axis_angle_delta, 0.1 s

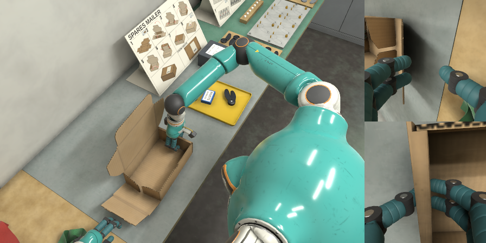R 441 -112 821, 0 -2 -100, -4 100 -2, 3, tips 0 -9 143, 12 11 143, -12 11 143. L 409 298 873, 2 -70 -71, -5 71 -70, 33, tips 0 26 146, 12 -25 147, -12 -24 147. Base. Camera 35 472 1881, 33 -51 -79, -84 -54 -1

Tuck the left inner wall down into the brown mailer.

right position: 0.0 0.1 -1.1; rotation: -0.35 0.94 -0.05 0.4; gripper: 0.0; thumb: 0.0 1.9 -1.0; index: 0.0 -1.2 -0.4; middle: 0.0 -1.2 -0.4
left position: -0.3 0.2 -3.0; rotation: -0.96 -0.27 -0.10 5.2; gripper: 3.4; thumb: 0.0 0.1 0.0; index: 0.0 0.0 0.0; middle: 0.0 0.0 0.0
base: 0.0 0.0 0.0
